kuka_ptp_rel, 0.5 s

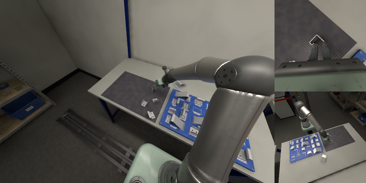R joints -9 29 18 107 18 20 -40, 559 284 100, 30 40 -87, 74 -67 -6, 13. Torso joints 506. Base. Camera 0 186 660, 56 30 -77, 47 -88 0

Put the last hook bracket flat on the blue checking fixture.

PTP_REL {A1 -36.53, A2 -1.45, A3 -32.35, A4 3.80, A5 -21.71, A6 -6.16, A7 57.25}
